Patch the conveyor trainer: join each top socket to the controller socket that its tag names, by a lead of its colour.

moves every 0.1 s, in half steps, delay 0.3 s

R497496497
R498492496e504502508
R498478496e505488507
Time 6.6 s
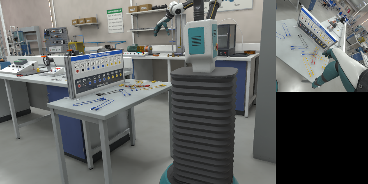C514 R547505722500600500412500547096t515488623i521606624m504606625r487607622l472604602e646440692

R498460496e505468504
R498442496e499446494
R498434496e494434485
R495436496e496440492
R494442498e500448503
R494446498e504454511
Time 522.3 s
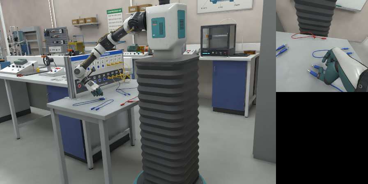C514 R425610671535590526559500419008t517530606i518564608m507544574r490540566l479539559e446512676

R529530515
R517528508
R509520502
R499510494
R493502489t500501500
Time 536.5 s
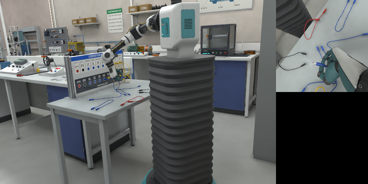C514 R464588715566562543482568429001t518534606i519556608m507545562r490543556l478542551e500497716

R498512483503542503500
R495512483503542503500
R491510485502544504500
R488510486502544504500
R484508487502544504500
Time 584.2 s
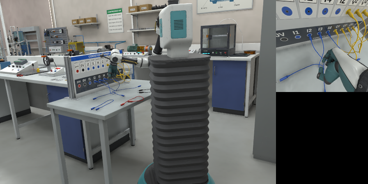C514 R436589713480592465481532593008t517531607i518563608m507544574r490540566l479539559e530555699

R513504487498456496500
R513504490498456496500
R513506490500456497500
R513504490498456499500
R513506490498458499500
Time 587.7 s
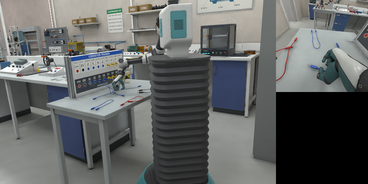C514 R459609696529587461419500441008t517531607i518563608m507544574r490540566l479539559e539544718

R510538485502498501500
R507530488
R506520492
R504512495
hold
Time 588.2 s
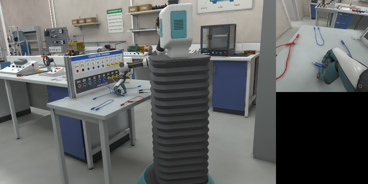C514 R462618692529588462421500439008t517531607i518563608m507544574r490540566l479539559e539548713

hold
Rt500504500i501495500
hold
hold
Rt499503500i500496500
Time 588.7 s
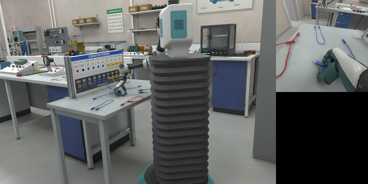C514 R463620692529588462421500439008t518531606i518563607m507544574r490540566l479539559e539550711

Ri500496501
Rt499498500i499500500
Rt500502498i501497498m500500499r500500499l500500499
Rt500507496i501493496m500500497r500500497l500500497
Rt501511495i502490495l501500497
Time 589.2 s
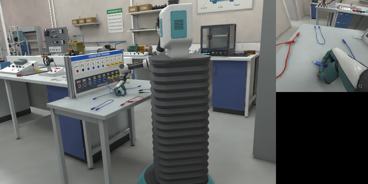C514 R462620692529588462421500439001t518534606i519557608m507544574r490540566l479539559e539550711

Rm500500497r500500497
Rt501511495i502489495m500500497r500500497l501501498
Rm500500497l500500498
Rm500500497r500500497l500500498
Rm500500497r500500497l500500498
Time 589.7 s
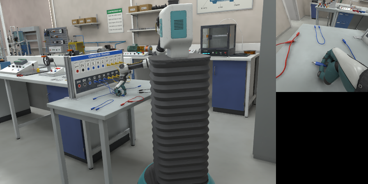C514 R462620692529588462421500439000t518535605i519557607m507544571r490540563l479540556e539550711

hold
Rm500500497r500501497l500501498
hold
hold
R504496498m500501498r499501499l500501499
R503488500
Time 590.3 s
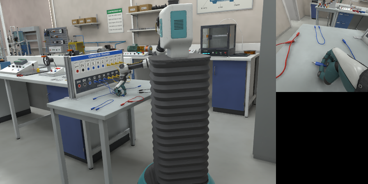C514 R462620692529588462421500439000t518535605i519556607m507544565r490541558l479541553e539550711

R500476500
R494462501500502497500t501507497i502493496r500501499
R493446502501506493500t501504499i501496498l500500499
R491430505500512487500r500501499
R488410511502520481500
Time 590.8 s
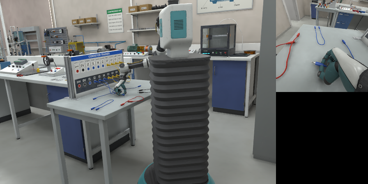C514 R463618692529588462421500439000t518535605i519556607m507545563r490542557l478542551e540549712

R489398514504528475500t500505498
R487402516506532474500t501506497i501494497
R489418514507534475500t501508496i501493496
R489436514506538477500t501509495i501492495
R492452514506538479500t501510495i501491495
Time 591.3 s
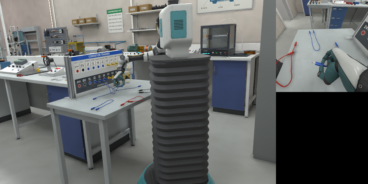C514 R460599695535584459413513452001t518535606i519556608m507545563r490543556l478542551e542541722

R493466518505540481500t501508496i501492495
R495478516504540483500t501504499i501496498
R495488516501542483500
R495494516501540483500t501504498
R495496516501540486500
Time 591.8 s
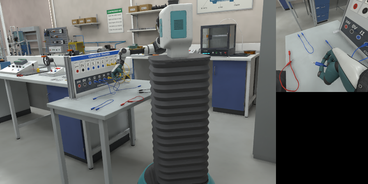C514 R458587699536580452407530481001t518535606i519556607m507545563r490543556l478542551e543529732

R495498516502542488500
R493500518500544490500
R493500518498544490500
R492502517499542492500
R492502517498542493500
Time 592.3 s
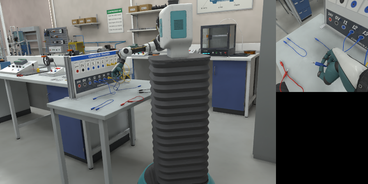C514 R456586703527577442410541513001t518534606i519556608m507545563r490543556l478542551e545523735

R491504518498544493500
R489502520498544496500
R489502520498544496500
R489500520500544497500
R491498521500544497500
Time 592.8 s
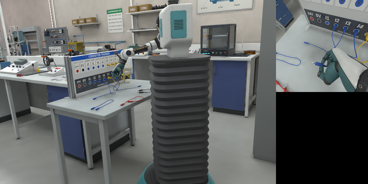C514 R454587707509574434422547542001t518534606i519556608m507545563r490543556l478542551e548519737

R491498521500544500500
R490494522502544501500
R488492524503544503500
R488486524504544501500
R490484525506544502500
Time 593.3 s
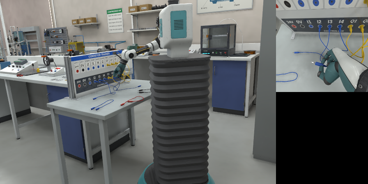C514 R450587712487574434443548566001t518534606i519556608m507545563r490543556l478542551e550519738

R490480525509544502500
R490478528509544502500
R491474527509544502500
R493472528507544503500
R496472527507544503500
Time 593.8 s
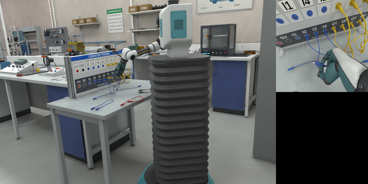C514 R447584719464576447469544584001t518534606i519556608m507545563r490543556l478542551e552521736

R497474529507542503500
R499474527506542502500
R497472526504544501500
R496470525502544501500
R494472523502544501500t502505498i501495497
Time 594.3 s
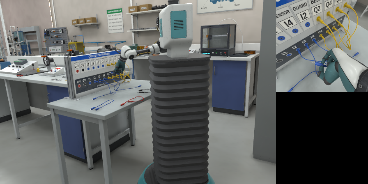C514 R445578728446578468500538592001t518534606i519556608m507545563r490543556l478542551e552527733

R491472524498544499500
R487472526495542496500
R473472537490538490500
R458474549487530484500t500505498
R452480554484518482500
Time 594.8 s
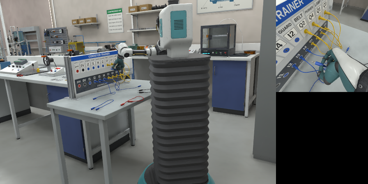C514 R444572735438578489533538586001t519534606i519556607m507545563r490543556l478542551e546536727

R457486553485508483500
R475492534490504490500
hold
R503496500500500500500
hold
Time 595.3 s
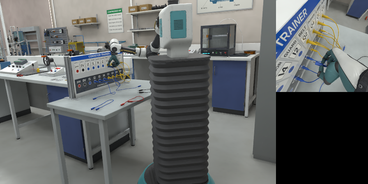C514 R435568747446584491552542574001t519534606i519556607m507545563r490543556l478542551e527539721

hold
hold
R494492508502504501500
R486490517503506503500
R477490522
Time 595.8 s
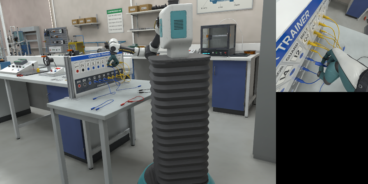C514 R435568747447584490553542574001t519534606i519556607m507545563r490543556l478542551e524538720

R474496520
R473496517
R480496512
R488496506
hold
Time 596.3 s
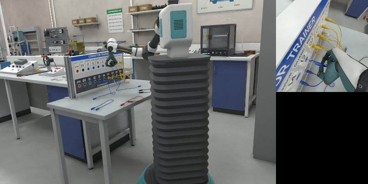C514 R430567752446584492554542573001t519534606i519556607m507545563r490543556l478542551e519538718

hold
hold
R500496503
R499496507
R495496509
R495496506t500506498
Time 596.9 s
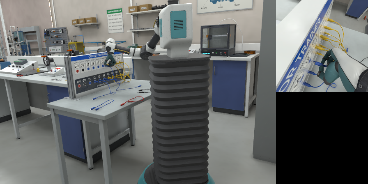C514 R428567753446584492554542573001t519534606i519556607m507545563r490543556l478542551e516538716

R496496502
Rt500507497i501493497
Rt500508496i501492496
Rt500510495i501491495
Rt500506497i501494497
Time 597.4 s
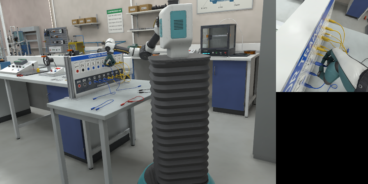C514 R427567755446584492554542573001t518535606i519556607m507545563r490543556l478542551e514537716

hold
R501496498
R498496499
hold
R497496500
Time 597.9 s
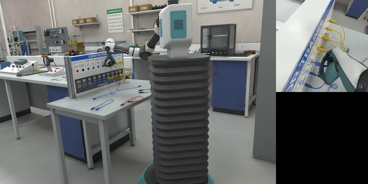C514 R427567755446584492554542573001t517535606i519556608m507545563r490543556l478542551e514537716

R494496501
R493496502499500502500t501507497i501493497
R492496504t501509496i501492496
R492496504t502510496i502491495
R492496504t502511495i502489494
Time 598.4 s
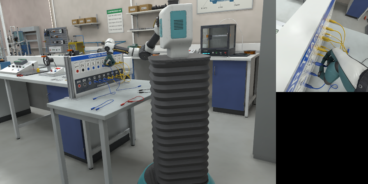C514 R426567755446584493554542573001t517535606i519556608m507545563r490543556l478542551e513537715

Rt502512494i502488493
hold
hold
Ri499487491
hold
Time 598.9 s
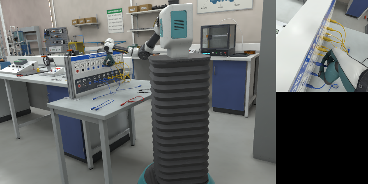C514 R425567756445583492554542572000t517535606i519556608m507545563r490543556l478542551e512537714

hold
hold
hold
R500496500
R499496502t504519489i504482487m500500501r500500501l501500501
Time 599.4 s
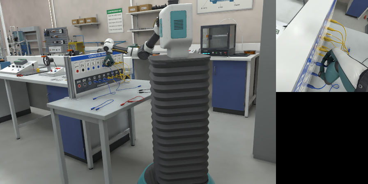C514 R424567756445583492555542572000t516536606i518556609m507545563r490543556l478542551e511537714

R495496503t506526482i506476480
R493494505t506527481i506475479
R491494505t506527480m500500499r500500499
R489494507
R489494507t506526481i506474478
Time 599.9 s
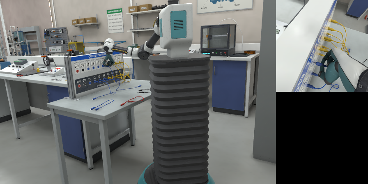C514 R424567756445583492554542573000t516536606i519556609m507545563r490543556l478542551e511537714

R488494508
hold
hold
R488496508
hold
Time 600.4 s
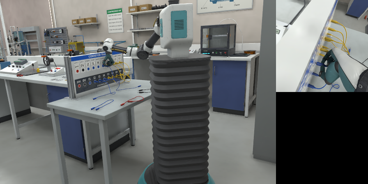C514 R423567757446584492554542572000t514537605i518556609m507545563r490543556l478542551e509536713

hold
R493496505t506521487i505479485
R496496502t502508497i502492496
R501496498t500499500i500501500
R504496495t500497500i500503500
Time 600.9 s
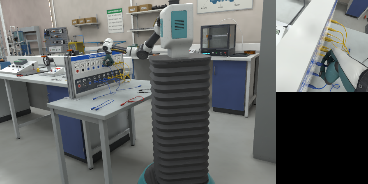C514 R423567757446584493555542572000t514537605i518556609m507545563r490543556l478542551e508536713

R508498491t500495501i499505500
R514500486500496500500
R518502481t500498500i499504500
R517502483502496501500t500500499
R513500487t500501499i500503500m500500501r500500501
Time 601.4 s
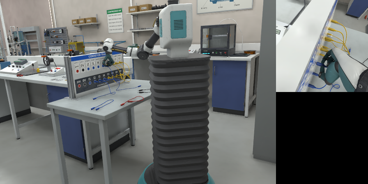C514 R423567756445583493554542573003t514534606i518558609m507545563r490543556l478542551e510537714

Rt502501500i500501499m500499505r500498503l500498504
Ri500500499m500498507r500498506l500499503
Rt502500500i500499499m500498508r500499504l501498504
Rt502500500m499500506l501499505
Rm499501504r500500502
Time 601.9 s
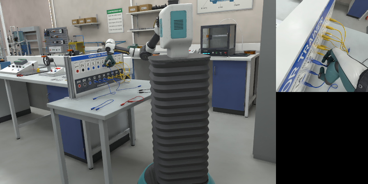C514 R426568754445583492553542574006t515532606i518563609m507545564r490542557l478541552e515538715

R500496497t501504500i501495500m500501503r500499505l500500503
hold
R498496496i501495500r500500503l500500501
Rt500502500i500495500
Ri500495500
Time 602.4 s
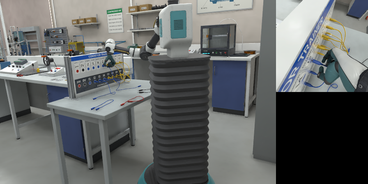C514 R426568754445583492553542574004t517533606i518562608m506543573r490540563l479539559e515538715

Rt500497500i500499499
R501496498t500501498i501496497m500500499r500500499l500500499
R497494500t501509495i502490494m500500497r500500497l500500497
R494494501t502515492i503485491l501500497
R492492504t502515492i503486491m500500497r500500497
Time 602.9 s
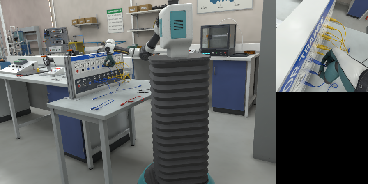C514 R426568753445583492553542574000t518536606i519555609m507544574r490540566l479539560e514538715

R488492506i503485491m500500497r500500497l501501498
R485490509m500500497l501500498
R482492509m500500497r500500497l500500498
R481492511i503485490m500500497r500500497l500500498
R480494509t503514493m500500497l500500498
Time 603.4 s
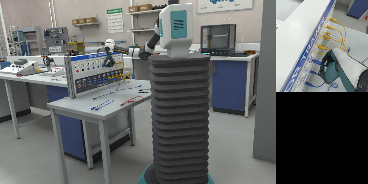C514 R426568754445583492553542574000t517539604i519554607m507544570r490540562l479539556e513538714

Rm500500497r500501497l500501498
hold
Rm500501498l500501498
Rm500501498r499501499
hold
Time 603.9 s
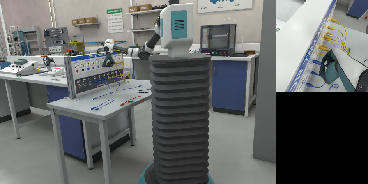C514 R425568755445583492553542573000t516539604i519554607m507544565r491540558l479540553e511538713

hold
R489490501r500502499l500501500
R494492498
R498494496
R502494494
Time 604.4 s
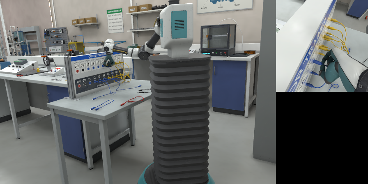C514 R425568755445583492553542573000t516540604i519554607m507545563r490542557l478541551e511538713

R502494494
hold
hold
Ri503484490
R498494496t502508495i502490493m500500502r500499502l500499501
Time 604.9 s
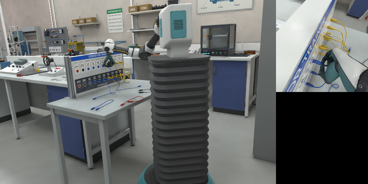C514 R425568754445583492553542574000t517540604i519554607m507545563r490543556l478542551e513538714

Rt501499501i500501498m499499506r500499504l501498505
R500492497t500492502i499508500m500497509r500497507
R504488498t500490502i499509500m500499509r500498507l501498507
R507484501i499508501r500499505l500499504
R512480502t500497500i499504500r500500502
R517474501i500501500r500500502l500500501
R525470492505494497500i500499500
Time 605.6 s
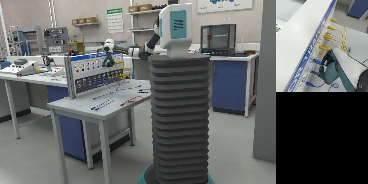C514 R425567754445583492552542574003t517533606i518561607m507542571r490540563l479539557e513538714

R533470481512486492500
R542466464517478488500
R552464455521474486500
R563470451519472482500
R570486451519472477500
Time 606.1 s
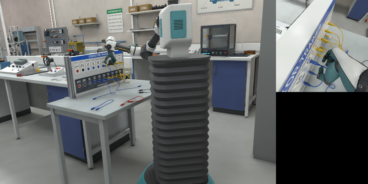C514 R429562753447584493550539577008t517530606i518564608m507543574r490540566l479539559e517537718

R574510459514474473500
R574530469509476469500
R567536484505474468500
R556536494504472467500
R548534498501472470500
